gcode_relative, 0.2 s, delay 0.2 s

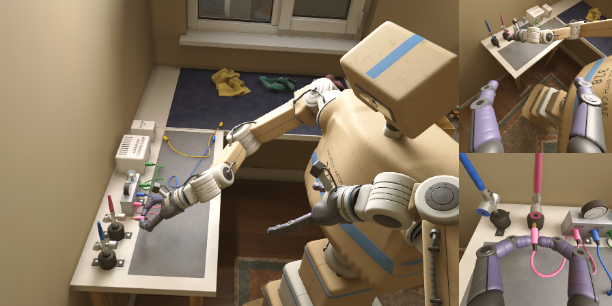R 582 -221 81, 78 -20 -59, -26 -97 -1, 7, tips 0 -13 130, 0 10 131. L 269 89 388, 24 -66 -71, -85 -50 18, 126, tips 0 75 146, 0 -74 147. Base. Camera 566 548 945, -24 -74 -63, -96 26 6

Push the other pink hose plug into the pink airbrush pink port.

T1 G91 G1 X0.8 Y0.4 Z-0.1 A0.0 B0.0 C0.0 S0.0
T1 M100 (thumb) 0.0 -3.0 2.0
T1 M100 (index) 0.0 3.0 3.0
